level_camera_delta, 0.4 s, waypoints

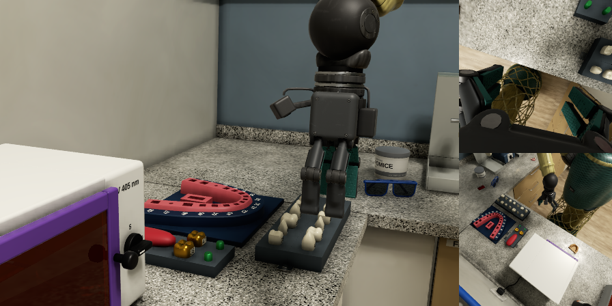R 139 214 634, -2 100 -9, 36 9 93, 112. Base. Camera 380, 1 23 97, 100 -2 0

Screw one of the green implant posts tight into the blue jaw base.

R507501523509501498500 B500500500
